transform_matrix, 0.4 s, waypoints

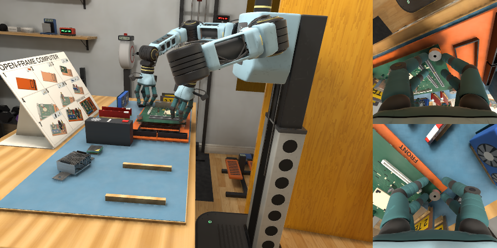R 504 -129 61, 6 6 -100, 72 -69 0, 24, tips 19 -19 131, 19 21 131, -19 20 131, -19 -21 131. L 332 47 63, 19 -8 -98, 38 92 0, 23, tips 18 19 132, 19 -20 132, -19 -20 131, -19 20 131. Base. Camera 289 1030 396, 1 -94 -35, -100 -4 6
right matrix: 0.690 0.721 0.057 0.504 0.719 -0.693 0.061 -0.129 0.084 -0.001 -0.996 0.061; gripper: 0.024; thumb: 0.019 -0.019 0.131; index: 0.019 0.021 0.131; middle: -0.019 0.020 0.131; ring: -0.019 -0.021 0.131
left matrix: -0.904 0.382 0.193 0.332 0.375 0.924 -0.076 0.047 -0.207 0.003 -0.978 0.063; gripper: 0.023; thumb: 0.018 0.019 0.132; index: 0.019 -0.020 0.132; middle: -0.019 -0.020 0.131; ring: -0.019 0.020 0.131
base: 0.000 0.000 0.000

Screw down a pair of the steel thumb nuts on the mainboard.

right matrix: 0.797 0.600 0.069 0.505 0.597 -0.800 0.051 -0.131 0.086 0.001 -0.996 0.058; gripper: 0.014; thumb: 0.019 -0.016 0.131; index: 0.019 0.016 0.131; middle: -0.019 0.017 0.131; ring: -0.019 -0.019 0.132
left matrix: -0.841 0.511 0.178 0.331 0.501 0.859 -0.103 0.045 -0.206 0.003 -0.979 0.058; gripper: 0.006; thumb: 0.018 0.016 0.130; index: 0.019 -0.015 0.130; middle: -0.019 -0.016 0.130; ring: -0.019 0.016 0.130
